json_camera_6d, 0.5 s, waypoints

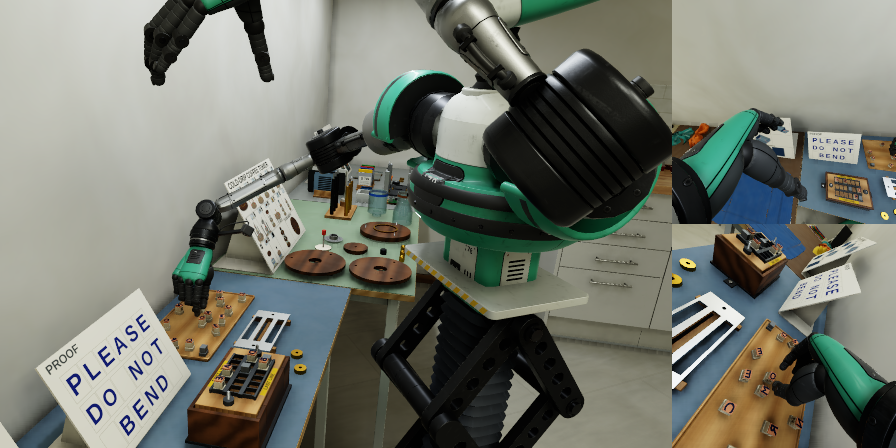R -313 193 1158, -6 95 30, -13 30 -95, 10, tips 15 29 124, 15 64 126, 6 43 74, -10 40 66, -21 38 59. L -135 -172 556, -17 78 60, 94 -5 34, 96, tips 15 12 123, 21 -106 124, 4 -106 125, -13 -107 122, -28 -104 102. Base. Camera 611, 6 -95 -31
{"right": {"position": [-0.313, 0.193, 1.158], "rotation": [0.990, 0.092, -0.108, -0.131, 0.296, -0.946], "gripper": 0.010, "thumb": [0.015, 0.029, 0.124], "index": [0.015, 0.064, 0.126], "middle": [0.006, 0.043, 0.074], "ring": [-0.010, 0.040, 0.066], "little": [-0.021, 0.038, 0.059]}, "left": {"position": [-0.135, -0.172, 0.556], "rotation": [-0.294, -0.621, 0.726, 0.940, -0.052, 0.337], "gripper": 0.096, "thumb": [0.015, 0.012, 0.123], "index": [0.021, -0.106, 0.124], "middle": [0.004, -0.106, 0.125], "ring": [-0.013, -0.107, 0.122], "little": [-0.028, -0.104, 0.102]}, "base": [0.000, 0.000, 0.000]}

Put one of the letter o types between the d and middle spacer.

{"right": {"position": [-0.311, 0.215, 1.161], "rotation": [0.995, 0.069, -0.070, -0.087, 0.299, -0.950], "gripper": 0.009, "thumb": [0.015, 0.030, 0.124], "index": [0.015, 0.062, 0.126], "middle": [0.006, 0.043, 0.074], "ring": [-0.010, 0.040, 0.066], "little": [-0.021, 0.039, 0.059]}, "left": {"position": [-0.135, -0.172, 0.556], "rotation": [-0.294, -0.621, 0.726, 0.940, -0.052, 0.337], "gripper": 0.096, "thumb": [0.015, 0.012, 0.123], "index": [0.021, -0.106, 0.124], "middle": [0.004, -0.106, 0.125], "ring": [-0.013, -0.107, 0.122], "little": [-0.028, -0.104, 0.102]}, "base": [0.000, 0.000, 0.000]}
